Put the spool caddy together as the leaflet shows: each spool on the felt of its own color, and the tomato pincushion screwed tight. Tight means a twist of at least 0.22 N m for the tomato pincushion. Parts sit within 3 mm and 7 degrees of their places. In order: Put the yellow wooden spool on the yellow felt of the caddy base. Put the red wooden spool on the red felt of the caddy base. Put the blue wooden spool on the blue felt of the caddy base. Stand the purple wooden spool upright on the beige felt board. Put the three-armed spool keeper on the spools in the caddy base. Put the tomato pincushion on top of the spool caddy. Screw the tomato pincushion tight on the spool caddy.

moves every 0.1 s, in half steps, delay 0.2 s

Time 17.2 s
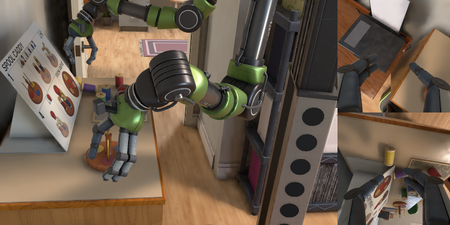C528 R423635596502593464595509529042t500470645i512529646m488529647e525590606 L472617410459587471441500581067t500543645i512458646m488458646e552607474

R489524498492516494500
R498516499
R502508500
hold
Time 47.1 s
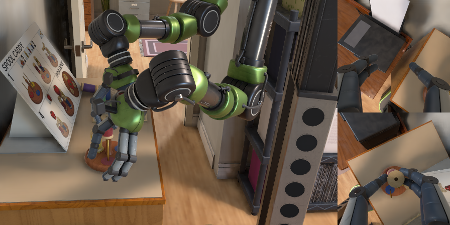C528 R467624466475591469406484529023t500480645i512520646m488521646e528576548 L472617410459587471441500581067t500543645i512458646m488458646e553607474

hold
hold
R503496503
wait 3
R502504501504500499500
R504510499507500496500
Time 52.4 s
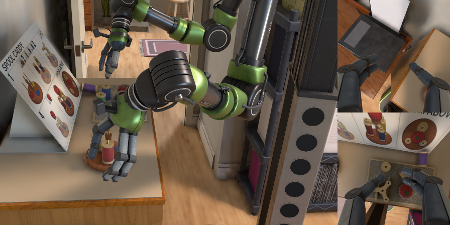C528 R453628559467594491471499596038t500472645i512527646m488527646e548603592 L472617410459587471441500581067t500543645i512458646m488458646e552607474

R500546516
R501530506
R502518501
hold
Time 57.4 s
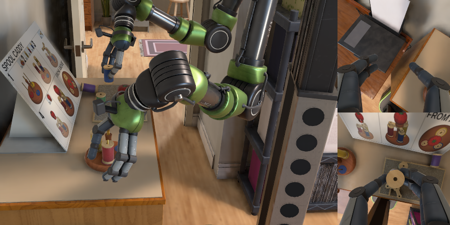C528 R460621534469594486458500591024t500480645i512521647m488521647e545601584 L472617410459587471441500581067t500543645i512458646m488458646e552607474

R539490371500476500500
R539488370498476500500
R539490370498474499500
R539490371498474500500
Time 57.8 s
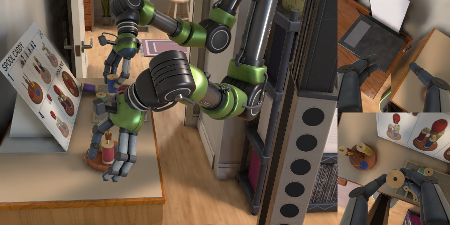C528 R466619511471594482446499584024t500480645i512521647m488521647e543598574 L472617410459587471441500581067t500543645i512458646m488458646e552607474

R537502380498476500500
R533516396498480500500
R524532429498486500500
R514538462
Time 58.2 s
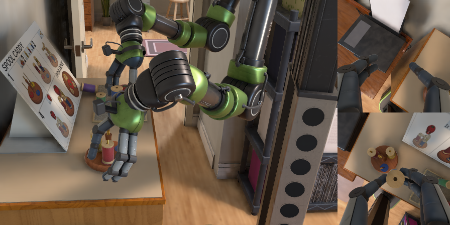C528 R472619492474594478435500576024t500480645i512521647m488521647e540594567 L472617410459587471441500581067t500543645i512458646m488458646e552607474

R507532488
R504522499
R503512503
hold
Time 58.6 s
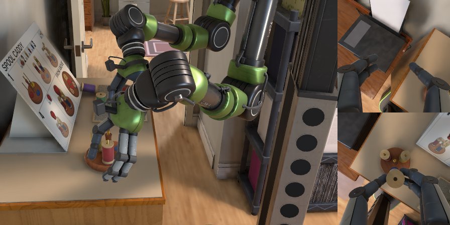C528 R474625482475594476430500572024t500480645i512521647m488521647e540593563 L472617410459587471441500581067t500543645i512458646m488458646e552607474

R502500501500500500500
Rt500513496i500488496
hold
hold
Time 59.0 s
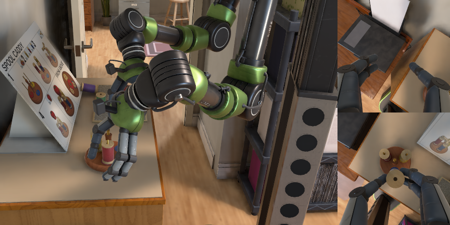C528 R474626482475594476431500572024t500480645i512521647m488521647e540593563 L472617410459587471441500581067t500543645i512458646m488458646e552607474

R504502501502500501500
R506506499505500505500
R506514499505500505500
R506518499505500503500
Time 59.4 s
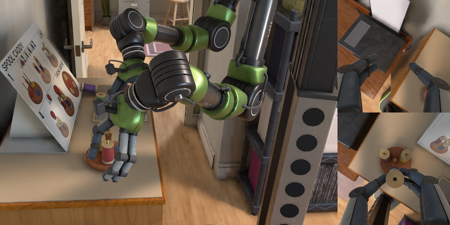C528 R474627482475594477430499572024t500480645i512521646m488520646e541593562 L472617410459587471441500581067t500543645i512458646m488458646e552607474

R504522501
R502524501
R502528501
R502534501
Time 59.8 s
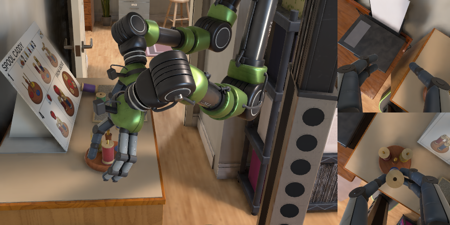C528 R475630481474594479430496572024t500480645i512521646m488520646e541593562 L472617410459587471441500581067t500543645i512458646m488458646e552607474

R503548503
R503558503
R505558503
R502550501
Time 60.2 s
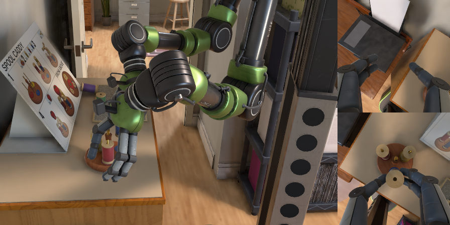C528 R475637481474594479430496572024t500480645i512521646m488520646e542593563 L472617410459587471441500581067t500543645i512458646m488458646e552607474

R502534501
R502518501
hold
R505502503
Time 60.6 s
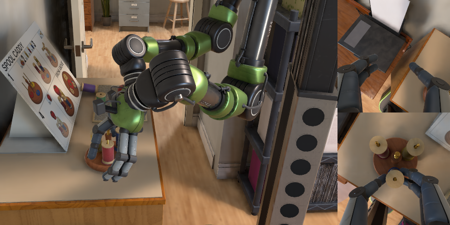C528 R475645481474594479430496572024t500480645i512521646m488520646e542594563 L472617410459587471441500581067t500543645i512458646m488458646e552607474

hold
hold
R502498501
hold
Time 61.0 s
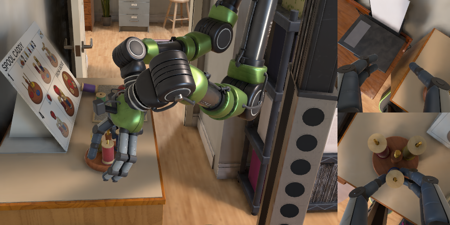C528 R475646481474594479431496572024t500480645i512521646m488520646e542594563 L472617410459587471441500581067t500543645i512458646m488458646e552607474

Rt500507498i500494498m500494498
Rt500501500i500499500m500499500
Rt500499500i500502500m500501500
Rt500497500i500503500m500503500
R502490501t500496500i500504500m500504500
R502476501t500493500i500507500m500507500
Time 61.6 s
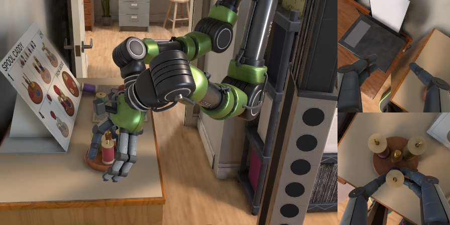C528 R475646481474594479431496572027t500478645i512522647m488522647e542594563 L472617410459587471441500581067t500543645i512458646m488458646e552607474

R502448501t500494500i500505500
R502420501
R495402515500502500500
R487402540501506498500
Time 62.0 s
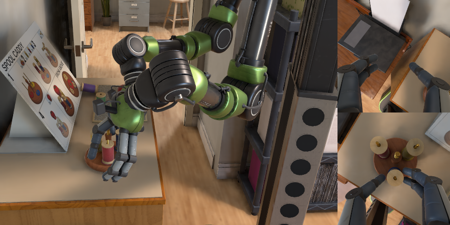C528 R475641481474594479431496572040t500471645i512528647m488528647e542594563 L472617410459587471441500581067t500543645i512458646m488458646e552607474

R476424573503510493500
R466458600504514491500
R458486619504516491500
R455502624506518490500
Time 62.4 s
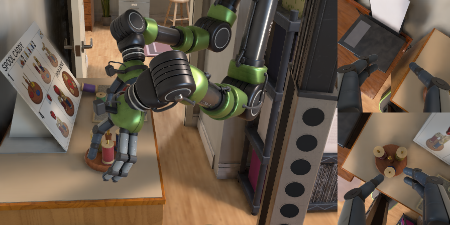C528 R473627487474595480433497574042t500470645i512529647m488529647e541593564 L473617410459587471441500581067t500543645i512458646m488458646e552607474

R454506626505518488500
R456506626505518488500
R456506626505518488500
R456506626506520490500
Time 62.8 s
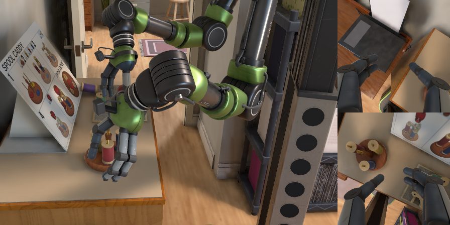C528 R464626510479597486441499581042t500470645i512529647m488529647e538595574 L472617411459587471441500581067t500543645i512458646m488458646e552607474

R454506626506520490500
R454506626506518490500
R454506626506518490500
R456506626504518491500
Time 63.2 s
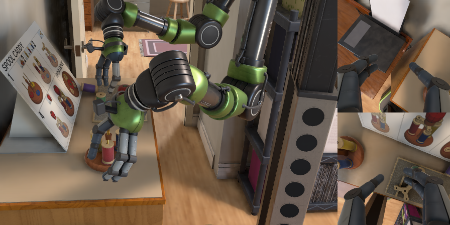C528 R457627529483598490450500586042t500470645i512529647m488529647e535595580 L472617410459587471441500581067t500543645i512458646m488458646e552607474

R456506626504518489500
R454506626505518488500
R454506628506518490500
R454506628506520490500
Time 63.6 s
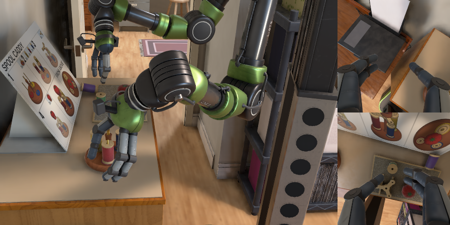C528 R449628550488599494459501591042t500470645i512529647m488529647e531594587 L472617410459587471441500581067t500543645i512458646m488458646e552607474

R457518615504518491500
R458540592504514493500
R465556562503510495500
R474556531
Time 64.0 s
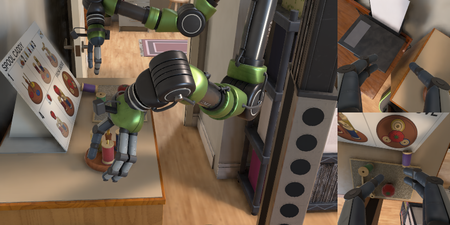C528 R440631574495600497470501596042t500470645i512529647m488529647e522588595 L472617410459587471441500581067t500543645i512458646m488458646e552607474

R484544512
R494530501
R500516502
R502506501
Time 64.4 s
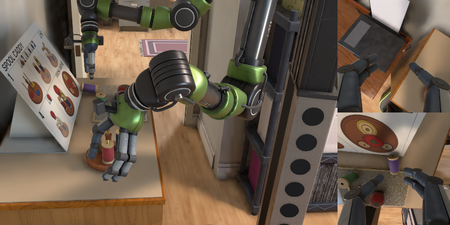C528 R435640579497600499474501596042t500470645i512529647m488529647e519586597 L472617410459587471441500581067t500543645i512458646m488458646e552607474

hold
hold
hold
R500510500500498500500
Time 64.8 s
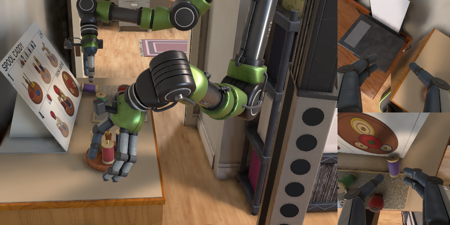C528 R435642579497600499474500596042t500470645i512529647m488529647e519586597 L472617410459587471441500581067t500543645i512458646m488458646e552607474

R496522499
R493536497500496500500
R494546499
R496546501
R500540502
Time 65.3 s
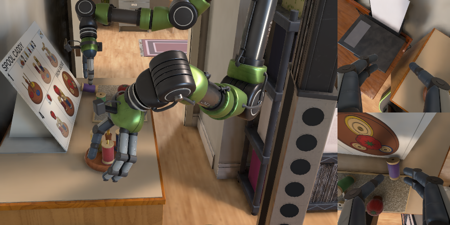C528 R434646579497600499472500596042t500470645i512529647m488529647e517584597 L472617410459587471441500581067t500543645i512458646m488458646e552607474

R500526502
R502516501
R502506501
hold
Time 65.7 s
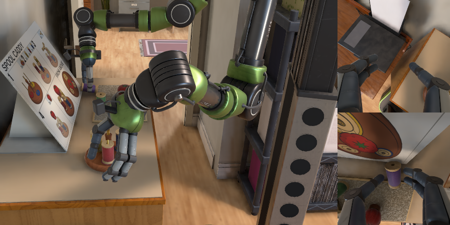C528 R433653579497600499472500596042t500470645i512529647m488529647e515583597 L472617410459587471441500581067t500543645i512458646m488458646e552607474

hold
Rt500504500i500496500m500495500
Rt500505500i500495500
Rt500505500i500495500m500494500
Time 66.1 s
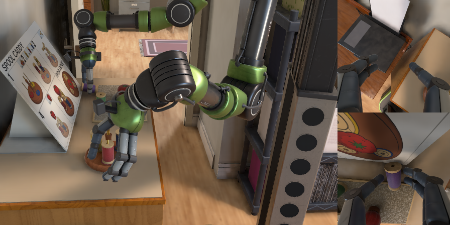C528 R433653579497600499472500596040t500471645i512528647m488528647e515583597 L472617410459587471441500581067t500543645i512458646m488458646e552607474

Rt500505500i500495500m500494500
Rt500505500i500495500m500495500
Rt500501500i500499500m500494500
Rt500505498i500496498m500496498
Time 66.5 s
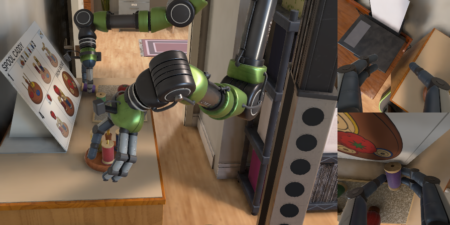C528 R433653579497600499472500596029t500476646i512523647m488522647e515583597 L472617410459587471441500581067t500543645i512458646m488458646e552607474

Rt500511496i500492497m500492497
R504496501500498502500t500516494i500488496m500489496
R504482501497498507500
R509468502493496512500m500488496
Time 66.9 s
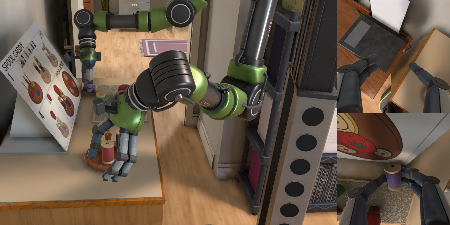C528 R433653579497600499471500596027t500478645i512522646m488521647e516583597 L472617410459587471441500581067t500543645i512458646m488458646e552607474

R514460507487492524500t500513496
R523462511479486534500
R528468516475482543500
R531474517472480548500
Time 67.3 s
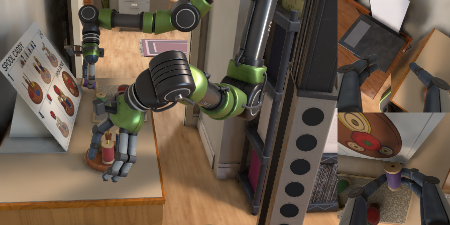C528 R434648579488599494468502595026t500479644i512522646m488521647e520587597 L472617410459587471441500581067t500543645i512458646m488458646e552607474

R533482517471480550500
R533488517469480551500
R530496515469480551500
R530500515469480552500
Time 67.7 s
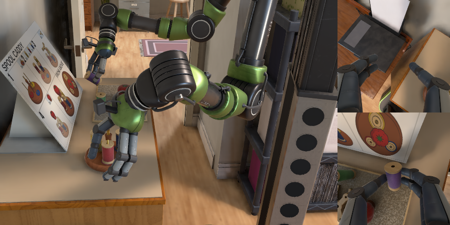C528 R438644581463590476456506590026t500479644i512522646m488521647e535597601 L473617410459587471441500581067t500543645i512458646m488458646e552607474

R530504513469480552500
R530508513469480552500
R527512512469480551500
R527514510469480551500
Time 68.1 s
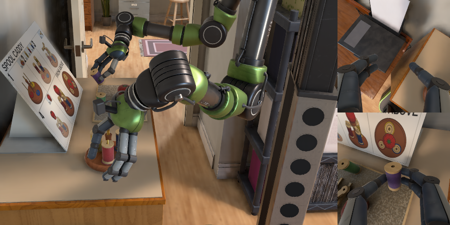C528 R443644583441565453442506581026t500479644i512522646m488521647e550603604 L472617410459587471441500581067t500543645i512458646m488458646e552607474

R525514509471480550500
R523514509472482548500
R518512508478486538500
R515510505484490526500
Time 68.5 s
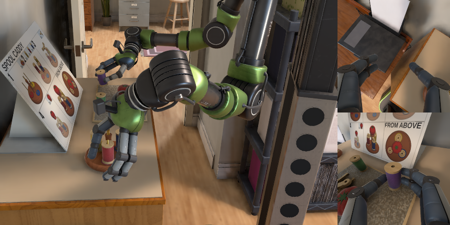C528 R446646584433540438433502574026t500479644i512522646m488521647e552604605 L472617410459587471441500581067t500543645i512458646m488458646e552607474

R509506502491494514500
R506506501
hold
hold
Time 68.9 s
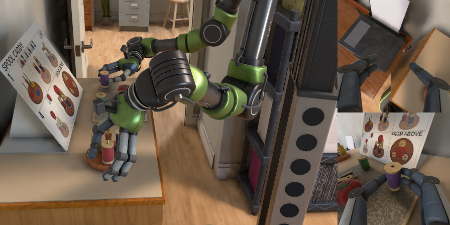C528 R448647584432523431428498570026t500479644i512522646m488521647e550603608 L472617411459587471441500581067t500543645i512458646m488458646e552607474

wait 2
R500504500502500500500
R500510500504500499500
R502516500504500499500
R502516500504500499500
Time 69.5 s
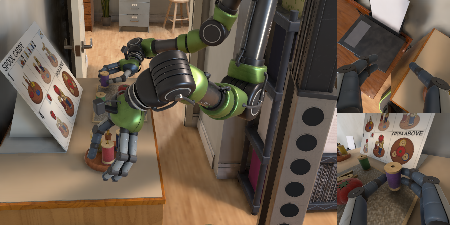C528 R449648584432524431428498570026t500479644i512522646m488521647e549603608 L472617411459587471441500581067t500543645i512458646m488458646e552607474

R502512501
R502508501
hold
hold
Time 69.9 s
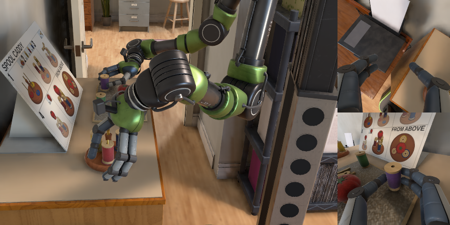C528 R448651584432526431428497570026t500479644i512522646m488521647e548602608 L472617410459587471441500581067t500543645i512458646m488458646e552607474

hold
Rt500509498i500491498m500490497
Rt500503499i500497499m500497499
Rt500499500i500501500m500501500
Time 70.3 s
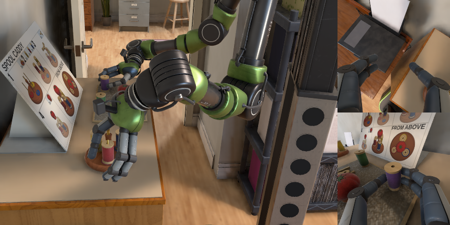C528 R448651584432526431428497570026t500478645i512522646m488521647e548602608 L472617411459587471441500581067t500543645i512458646m488458646e552607474

Rt500498500i500502500m500502500
Rt500497500i500503500m500503500
R502498500500500498500t500496500i500504500m500504500
R502498500503502493500t500495500i500505500m500506500
R502496500509506488500
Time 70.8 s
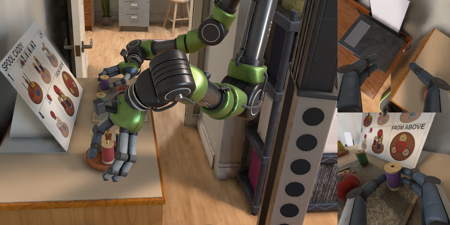C528 R448651584432526431428497570033t500475645i512525646m488524647e548602608 L472617411459587471441500581067t500543645i512458646m488458646e552607474

R502494500519512477500t500497501i500502500
R501492498527518467500
R501488496533524457500
R501488496536528452500
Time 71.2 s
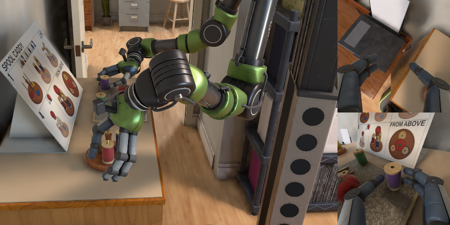C528 R448651584432537436431499573042t500470645i512529647m488529647e553604606 L472617411459587471441500581067t500543645i512458646m488458646e552607474

R501486496538528450500
R499488496538528450500
R499490496533532447500
R497490497528538446500
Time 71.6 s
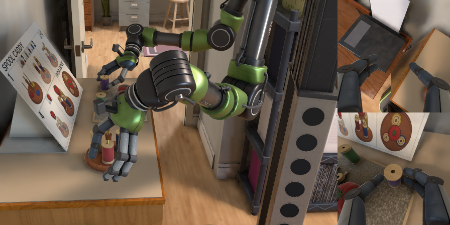C528 R448650584439567458443500582043t500470646i512529647m488529647e556605602 L473617410459587471441500581067t500543645i512458646m488458646e552607474

R497490497524542447500
R497492497521542448500
R497492497521544448500
R499494496519544448500
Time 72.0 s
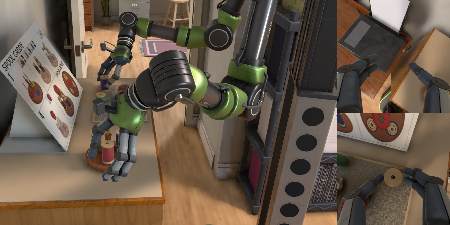C528 R448650584457589482462500593043t500470646i512529647m488529647e550603600 L472617410459587471441500581067t500543645i512458646m488458646e552607474

R499494496517542451500
R498496499516538455500
R498496499514530464500
R500496500510520473500
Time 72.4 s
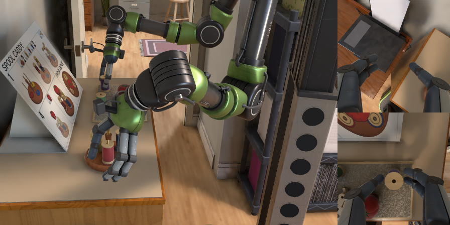C528 R448649583484599500487498599043t500470646i512529647m488529647e539599598 L472617410459587471441500581067t500543645i512458646m488458646e552607474

R502496500505512485500
hold
hold
hold
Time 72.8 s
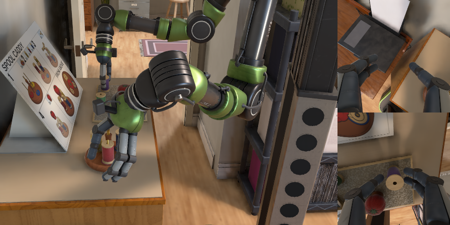C528 R447649583500600507498493600043t500470646i512529647m488529647e534596597 L472617410459587471441500581067t500543645i512458646m488458646e552607474

hold
hold
Rt500506500i500495500m500495500
hold
Rt500506500i500495500m500495500
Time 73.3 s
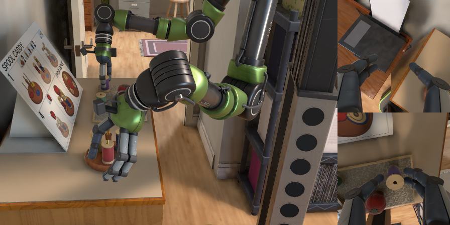C528 R447649583500600507498493600042t500470646i512529647m488529647e534596597 L472617410459587471441500581067t500543645i512458646m488458646e552607474

Rt500506500i500495500m500495500
Rt500506500i500495500m500495500
Rt500506500i500495500m500495500
Rt500501500i500498500m500499500
